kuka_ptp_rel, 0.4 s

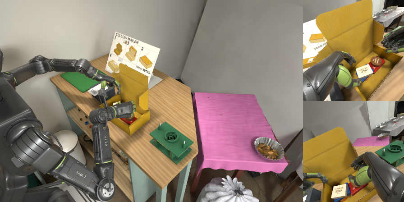R joints 20 30 -25 134 6 -79 102, 496 -135 160, 55 62 -55, 76 -65 2, 25, tips 14 28 124, 21 69 126, 4 67 125, -12 67 122, -28 69 109. L joints 74 35 -74 104 61 -58 60, 517 10 131, -9 -39 -92, -95 30 -3, 54, tips 15 -12 124, 24 -81 125, 7 -82 125, -10 -41 65, -21 -40 59. Torso joints 389. Base. Camera 20 -778 883, 54 52 -67, 69 -72 0

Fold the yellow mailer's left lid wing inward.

R: PTP_REL {A1 3.56, A2 6.59, A3 -1.70, A4 1.60, A5 11.45, A6 -1.91, A7 -10.18}
R: GRIP(24.1)
R: SET_index({index_x 0.0, index_y -1.6, index_z -1.0})
L: PTP_REL {A1 -7.13, A2 11.98, A3 6.13, A4 5.55, A5 0.07, A6 9.53, A7 8.20}
L: GRIP(54.4)
L: SET_ring({ring_x 0.0, ring_y 1.1, ring_z 0.3})
